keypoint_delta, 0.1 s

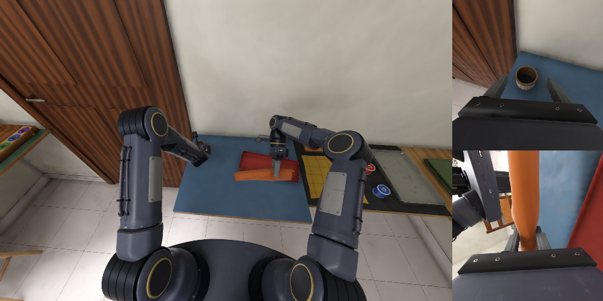R 217 625 391, -8 67 -74, 7 74 66, 32. L -147 685 611, -13 58 81, 99 0 15, 85. Base. Camera 747, 0 77 64, 100 0 0

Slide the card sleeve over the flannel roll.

R500500500501506506499493494 L498499500 B500500500
